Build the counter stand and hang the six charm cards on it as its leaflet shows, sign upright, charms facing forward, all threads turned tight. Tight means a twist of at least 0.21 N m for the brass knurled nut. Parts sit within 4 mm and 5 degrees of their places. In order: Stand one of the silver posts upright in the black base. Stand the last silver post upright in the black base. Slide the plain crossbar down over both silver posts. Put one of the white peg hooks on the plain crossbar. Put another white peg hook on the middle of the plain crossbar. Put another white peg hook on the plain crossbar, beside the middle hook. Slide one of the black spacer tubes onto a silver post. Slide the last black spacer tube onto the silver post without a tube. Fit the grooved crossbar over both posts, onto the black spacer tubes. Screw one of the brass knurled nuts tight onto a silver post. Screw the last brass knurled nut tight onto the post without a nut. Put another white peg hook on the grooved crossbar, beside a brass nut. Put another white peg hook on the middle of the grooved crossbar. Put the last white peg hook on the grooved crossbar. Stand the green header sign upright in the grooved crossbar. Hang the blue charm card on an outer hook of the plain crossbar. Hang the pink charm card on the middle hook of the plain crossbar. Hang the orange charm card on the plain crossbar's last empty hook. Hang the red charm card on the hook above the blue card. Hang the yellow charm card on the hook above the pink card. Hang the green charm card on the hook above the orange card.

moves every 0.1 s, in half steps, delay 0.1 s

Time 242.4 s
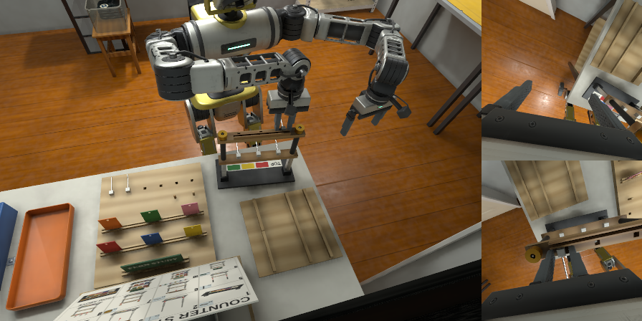C555 R538657392501600491401500488028e469597375 L600661398500600500408500462110e622623465

R497472497
R487466491
R471470481500500500504
R443476467
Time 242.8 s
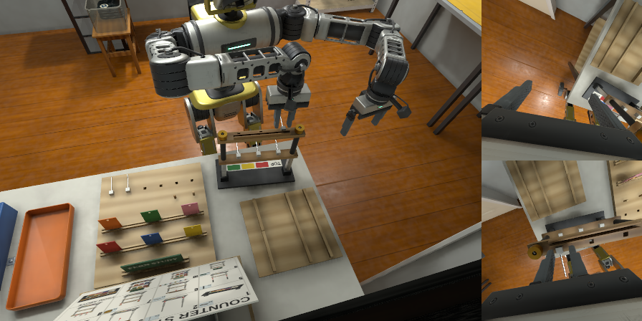C555 R536652391501600491401500488029e468595375 L600661398500600500408500462110e622623465

R419482453
R406492446e399504486
R401502448e396510492
R402514453e395520496
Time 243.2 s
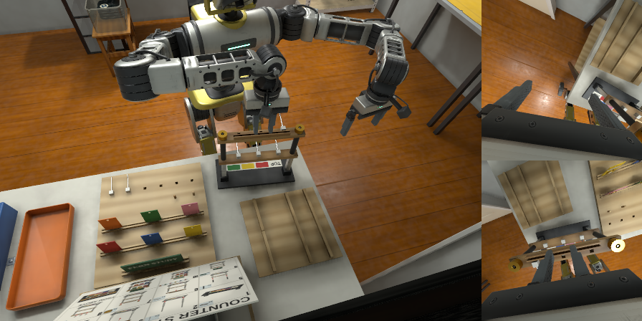C555 R519649381502600491401501488032e450595372 L600661398500600500408500462110e622623465

R402526459499498501500e398528502
R402536465499496501500e400532509
R402544470e402538516
R404550477501498501500e403544523
